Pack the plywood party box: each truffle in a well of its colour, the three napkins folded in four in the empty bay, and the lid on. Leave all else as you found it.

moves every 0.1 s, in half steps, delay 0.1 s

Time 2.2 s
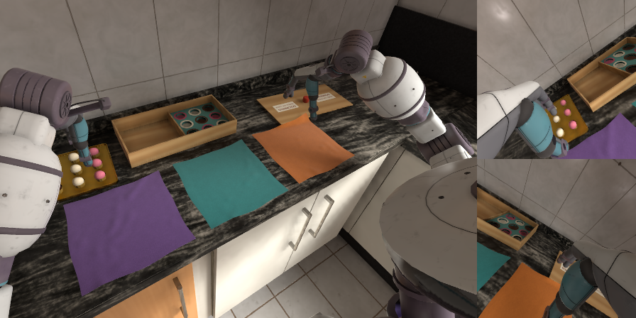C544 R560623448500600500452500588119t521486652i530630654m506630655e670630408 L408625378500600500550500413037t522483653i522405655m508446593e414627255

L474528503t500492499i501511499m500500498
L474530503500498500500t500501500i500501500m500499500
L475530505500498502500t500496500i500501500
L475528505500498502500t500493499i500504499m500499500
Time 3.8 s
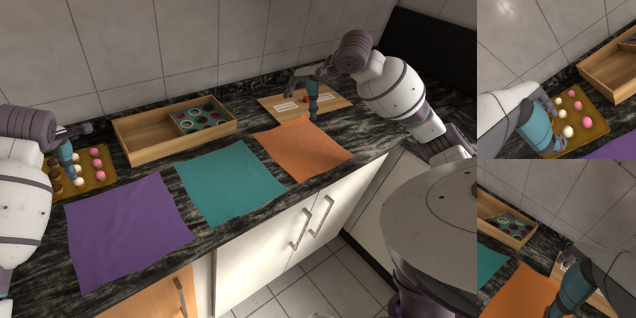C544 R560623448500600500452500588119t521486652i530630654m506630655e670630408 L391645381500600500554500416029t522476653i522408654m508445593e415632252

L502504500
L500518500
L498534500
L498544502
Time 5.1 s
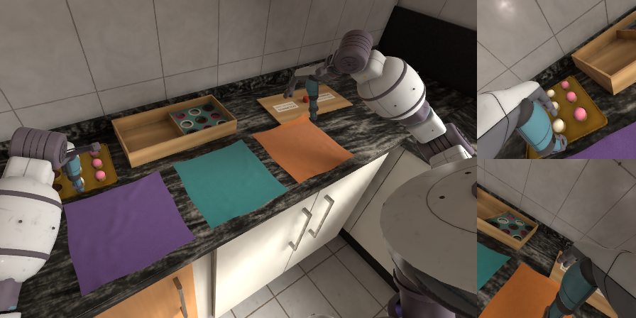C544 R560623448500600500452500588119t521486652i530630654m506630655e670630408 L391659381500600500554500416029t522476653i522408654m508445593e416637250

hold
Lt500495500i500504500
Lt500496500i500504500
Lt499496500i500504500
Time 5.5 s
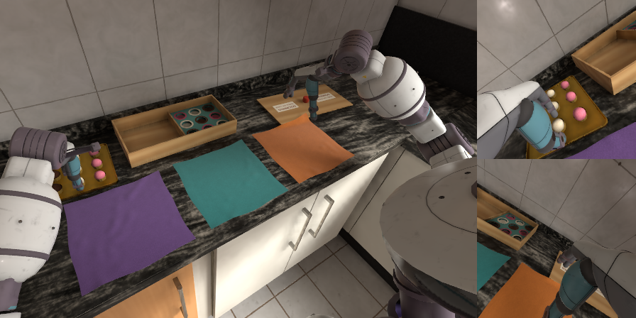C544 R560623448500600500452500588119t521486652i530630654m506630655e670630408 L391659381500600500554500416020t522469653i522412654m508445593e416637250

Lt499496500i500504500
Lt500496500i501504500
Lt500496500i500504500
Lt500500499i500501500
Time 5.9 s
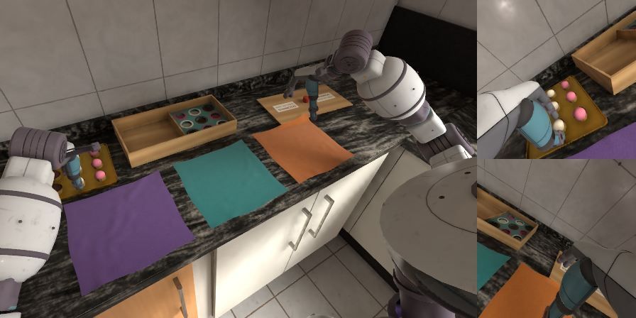C544 R560623448500600500452500588119t521486652i530630654m506630655e670630408 L391659381500600500554500416014t521465653i523416655m508445593e416637250

Lt500498499i500502499m500500497
Lm500501496
Lt500496500i500503500
Li500503500m500500496
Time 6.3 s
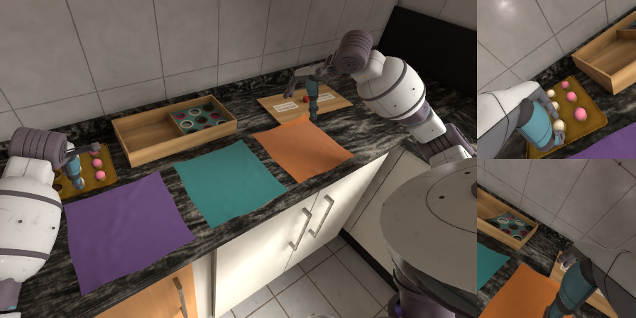C544 R560623448500600500452500588119t521486652i530630654m506630655e670630408 L391659381500600500554500416014t521465653i523417654m508446590e416637250

hold
Lt501496499m500500497
Li501504499m500500498
L500490500
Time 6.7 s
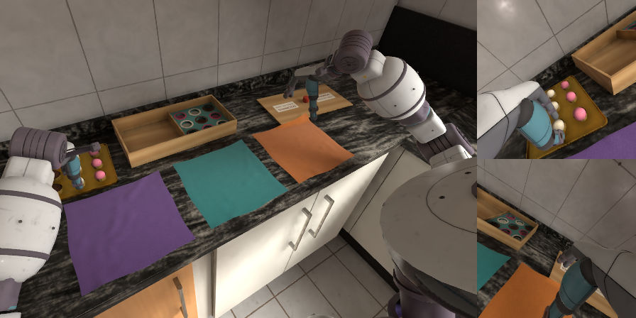C544 R560623448500600500452500588119t521486652i530630654m506630655e670630408 L391659381500600500554500416012t521464653i523417655m508446587e416637250

L500472502i500503499
L507450507e497482515
L518434517t500497500m500500501e496474531
L531432531i500503500
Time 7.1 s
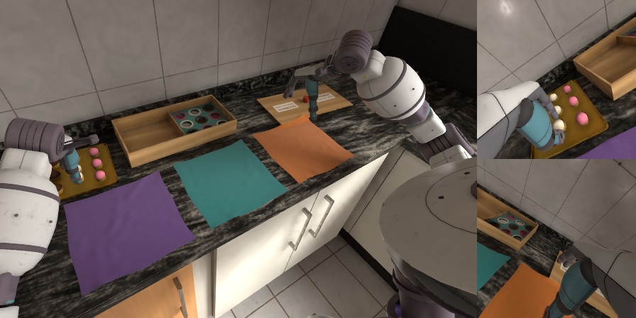C544 R560623448500600500452500588119t521486652i530630654m506630655e670630408 L392651382500600500554500416012t521464653i523417654m508446586e415636251

L546444548
L555458560
L560470566
L562482567m500500501
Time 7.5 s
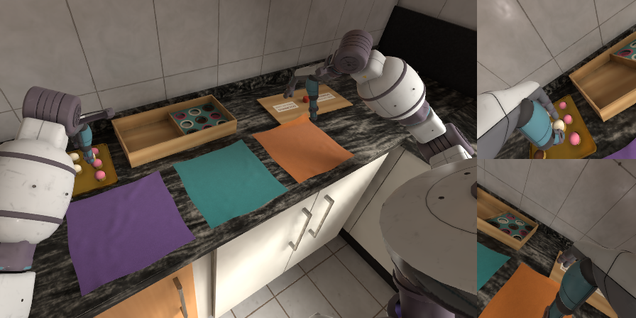C544 R560623448500600500452500588119t521486652i530630654m506630655e670630408 L402640393500600500554500416012t521464654i523417655m509446587e416632264

L565492569e514494571
L565500569
L565500569
L565502571
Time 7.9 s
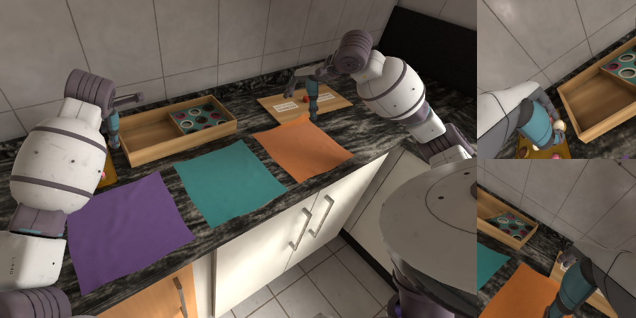C544 R560623448500600500452500588119t521486652i530630654m506630655e670630408 L416639408500600500554500416012t521464654i523417655m509446587e419632279

L565502571
L565502571
L565502569e530494567
L565502569e531492565
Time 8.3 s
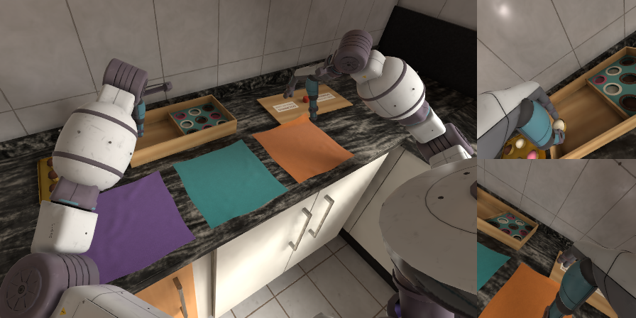C544 R560623448500600500452500588119t521486652i530630654m506630655e670630408 L430639423500600499554500416012t521464654i523417655m509446587e425632295

L567500568e536494568
L567502570e538492566
L565502571e542492567
L565502569e543494565
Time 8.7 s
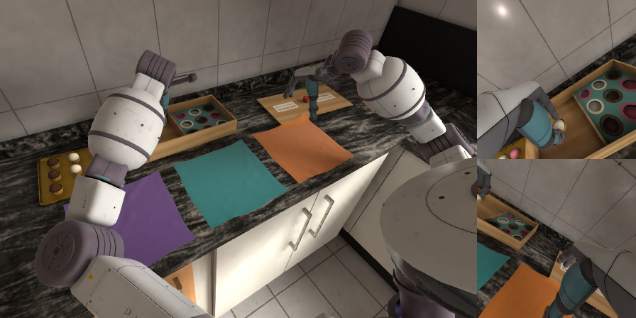C544 R560624448500600500452500588119t521486652i530630654m506630655e670630408 L444639438500600499554499416012t521464654i523417655m509446587e433630310

L564508567e545496562
L557516560e541498551
L544526548
L531532535
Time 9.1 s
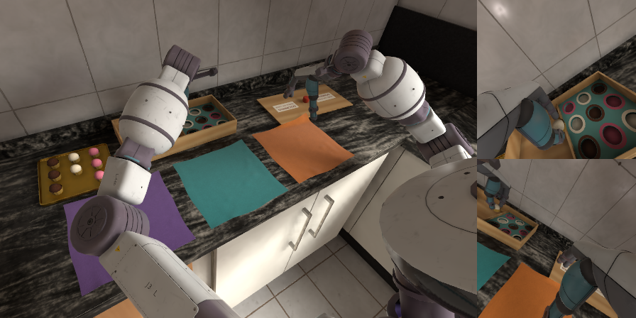C544 R560623448500600500452500588119t521486652i530630654m506630655e670630408 L457642451500600499554499416012t521464654i523417655m509446587e442629324

L521530524
L513518516
hold
L502502500
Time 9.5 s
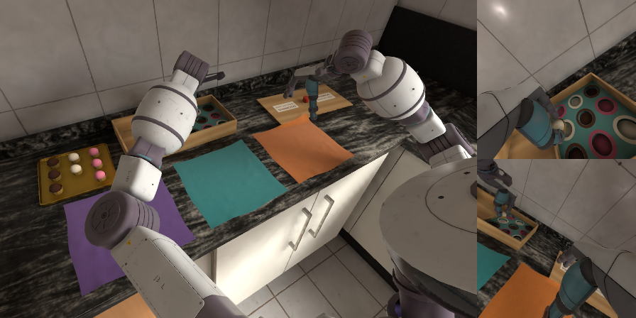C544 R560624448500600500452500588119t521486652i530630654m506630655e670630408 L461647456500600499554500416012t521464654i523417655m509446587e447631328

hold
hold
L500510502
L500520502
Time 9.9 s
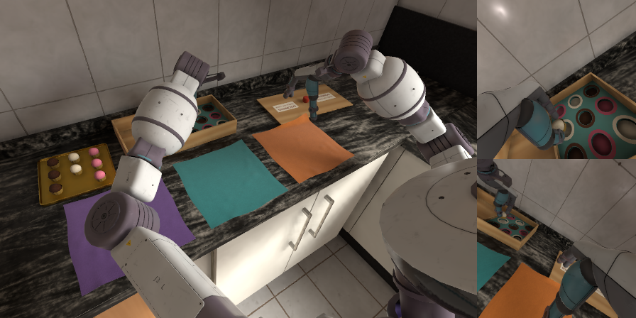C544 R560623448500600500452500588119t521486652i530630654m506630655e670630408 L461647456500600500554500416012t521464654i523417655m509446587e447631328

L500524502
L500522500
L500522500
L500522500
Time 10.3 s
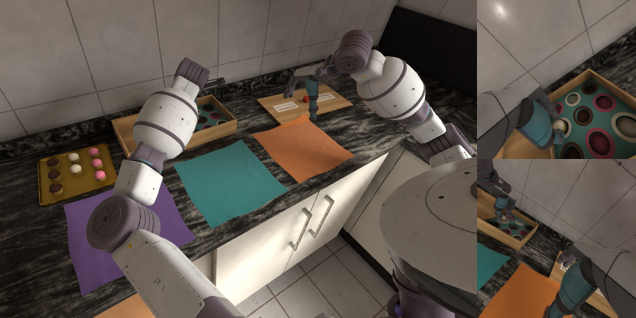C544 R560624448500600500452500588119t521486652i530630654m506630655e670630408 L461652456500600500554500416012t521464654i523417655m509446587e447634328

L500514500
hold
hold
hold
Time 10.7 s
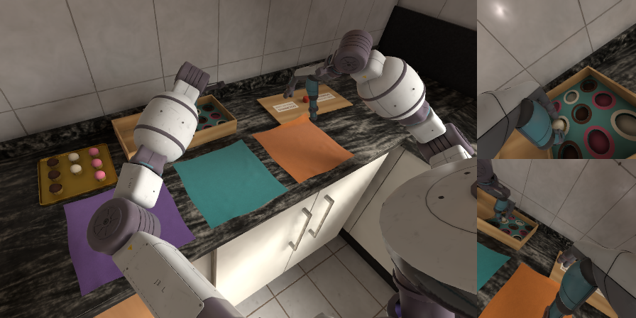C544 R560623448500600500452500588119t521486652i530630654m506630655e670630408 L461655456500600500554500416012t521464654i523417655m509446587e447636327

Lt500499500i500501500
Lt501500500i500501500
Lt500501500i500499500
hold
Lt500501500i500499500
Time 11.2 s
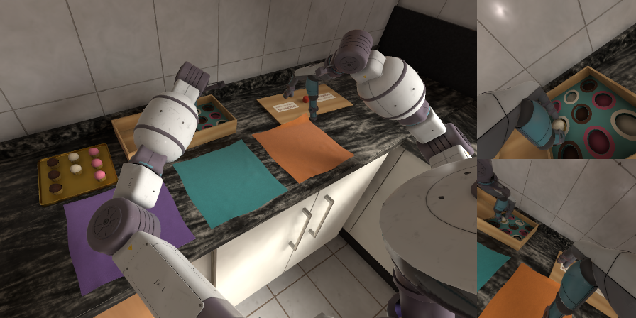C544 R560623448500600500452500588119t521486652i530630654m506630655e670630408 L461655456500600500554500416014t521465654i523416655m509446587e447636327

Lt500501500i500498500
Lt500504500i499496500
hold
Lt500504500i500499500m500500502
Lm500500503
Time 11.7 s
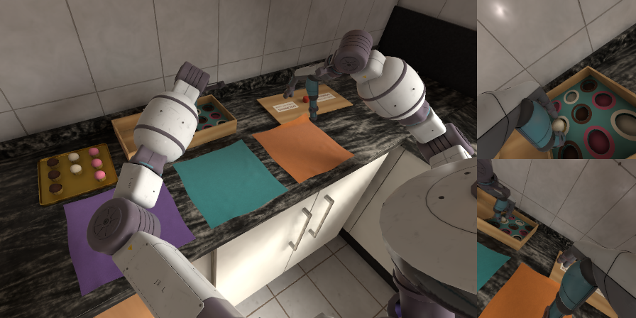C544 R560623448500600500452500588119t521486652i530630654m506630655e670630408 L461655456500600500554500416020t521469654i522412655m509446588e447636327

hold
Lm500500503
hold
Lm500500502
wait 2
L500480500t500502499i499499499
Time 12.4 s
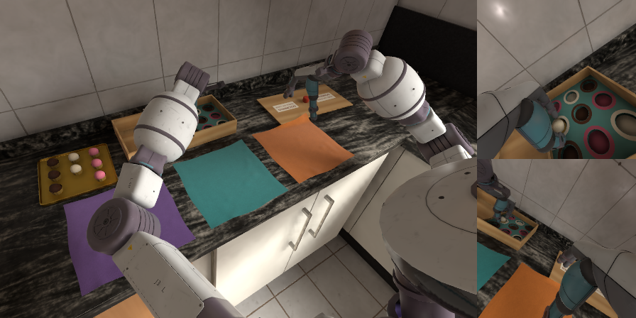C544 R560623448500600500452500588119t521486652i530630654m506630655e670630408 L461655456500600500554500416021t521471654i523413655m509446592e447636327

L498456498t500504499i499497499
L492436489502498498500e491466498
L481434477503494495500
L457448458508486490500
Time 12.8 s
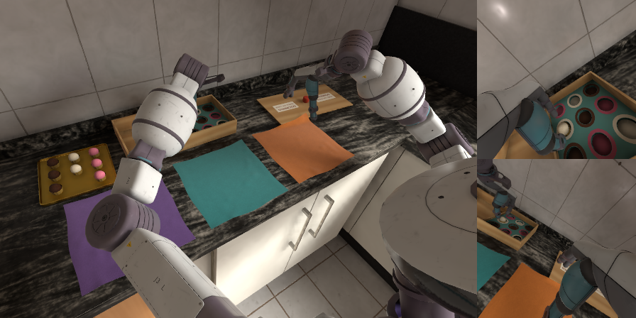C544 R560624448500600500452500588119t521486652i530630654m506630655e670630408 L461647455500600500555500416025t521474653i522411654m509446592e446632328

L437474439513480485500
L425488429515476483500
L422490426515476481500e447526417
L426492425515476483500e450526414
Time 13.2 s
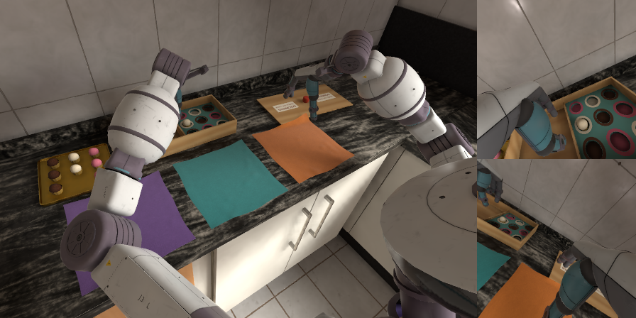C544 R560624448500600500452500588119t521486652i530630654m506630655e670630408 L449639444509599510565502424026t521474653i522410654m509446592e437634316

L428494425515476485500e454524411
L430500424516480487500
L428504425516482489500
L428508425516482491500
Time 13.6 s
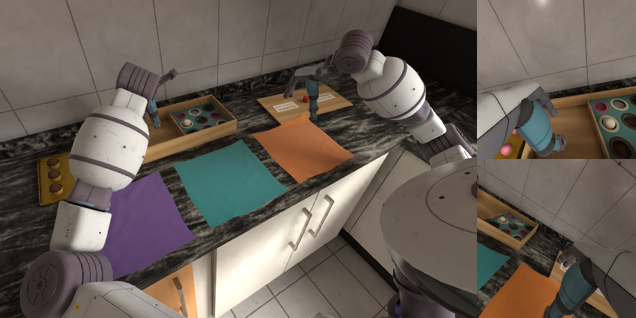C544 R560623448499600500452500588119t521486652i530630654m506630655e670630408 L434637429517595524577502437026t521474653i522410654m509446592e427639297

L430508424516482491500e472524402
L432508424516482491500e474516399
L432506424516482491500e478512400
L430508424516482491500e484512399
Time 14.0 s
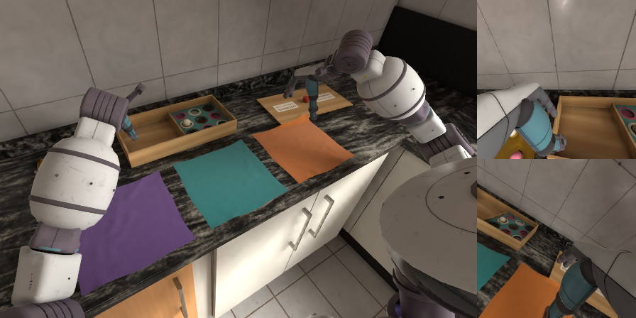C544 R560623448500600500452500588119t521486652i530630654m506630655e670630408 L419639413520590539586504448026t521474653i522410654m509446592e421645276

L430508424516482491500e488508398
L430508424516482491500
L432508426517482493500
L432508426517482493500
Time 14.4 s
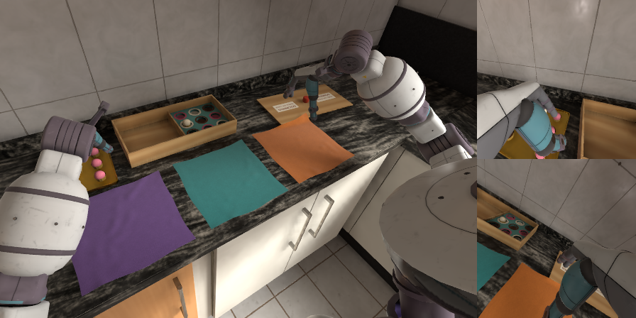C544 R560624448500600500452500588119t521486652i530630654m506630655e670630408 L404640397519583552592503461026t521474653i522410654m509446592e418647254

L432508426516482491500
L430510426516482491500e502476400
L435516429517484493500
L446526445511490496500
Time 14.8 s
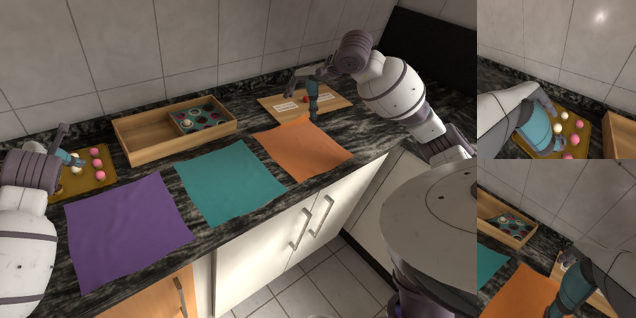C544 R560623448500600500452500588119t521486652i530630654m506630655e670630408 L389642382517575565597501474026t521474653i522410654m509446592e418644232

L460538463
L471540479
L481534487
L491518494
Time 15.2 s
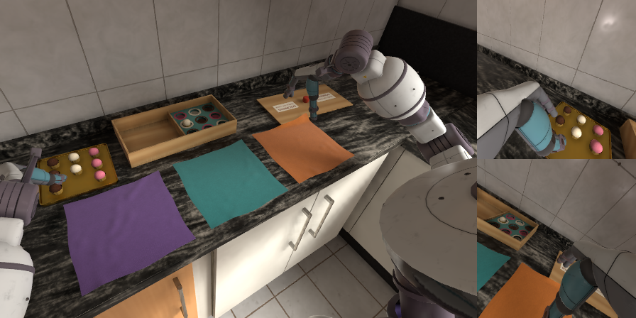C544 R560623448500600500452500588119t521486652i530630654m506630655e670630408 L379648373515571569598500478026t521474653i522410654m509446592e420641220

L497504496
hold
hold
L498512500
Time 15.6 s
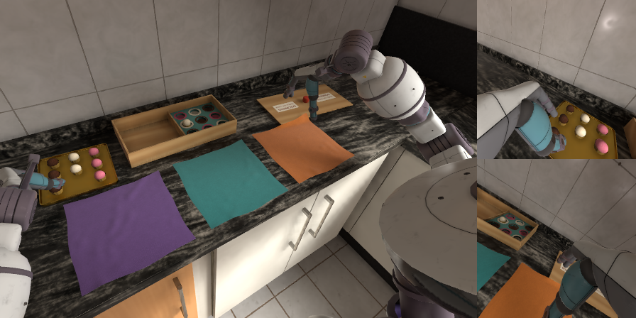C544 R560623448500600500452500588119t521486652i530630654m506630655e670630408 L378650372515571569598500478026t521474653i522410654m509446592e420641219

L498524500
L500530500
L500528500
L500528500
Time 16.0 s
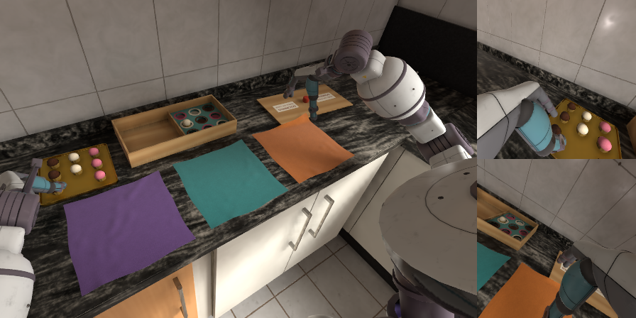C544 R560623448500600500452500588119t521486652i530630654m506630655e670630408 L378654372515571569598500478026t521474653i522410654m509446592e420641218

L500528500
L500516500
L500506500
hold
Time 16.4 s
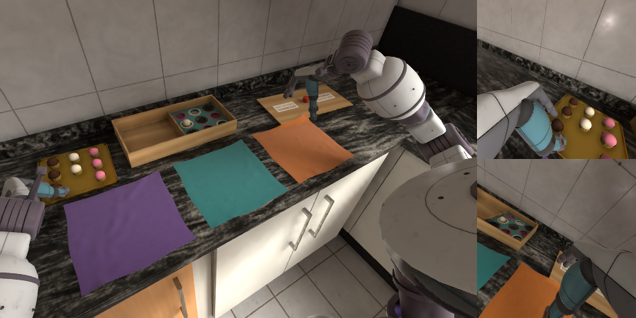C544 R560624448500600500452500588119t521486652i530630654m506630655e670630408 L378660372515571569598500478026t521474653i522410654m509446592e421643217

hold
Lt500496500i500502500
Lt500495500i500504500
hold
Lt500496500i500503500
Li500504500
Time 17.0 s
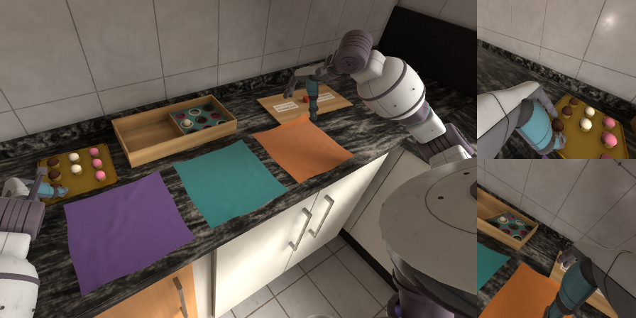C544 R560623448500600500452500588119t521486652i530630654m506630655e670630408 L378660372515571569598500478020t521470653i522413654m509446592e421643217

Lt500497500
Lt500497500i500504500
Li500504500
Lt500497500
Lt500497500i500504500
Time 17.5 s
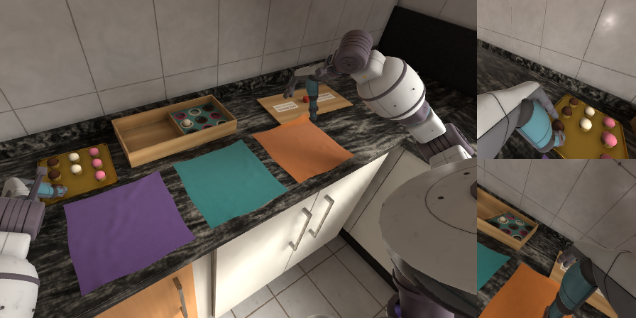C544 R560623448500600500452500588119t521486652i530630654m506630655e670630408 L378660372515571569598500478014t521466653i523417655m509446592e421643217

Lt500499500i500501500
Lm500500498
Lt500498499i500503499m500500497
Lm500500497
Lm500500497
hold
Li500502500
L500488500
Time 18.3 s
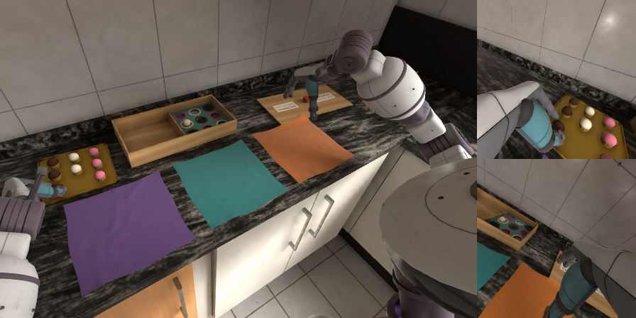C544 R560623448500600500452500588119t521486652i530630654m506630655e670630408 L378660372515571569598500478013t521466653i523419655m509446588e421643217

L500468502
L507448507e495490513
L517432515e493492524
L533434532e492506542
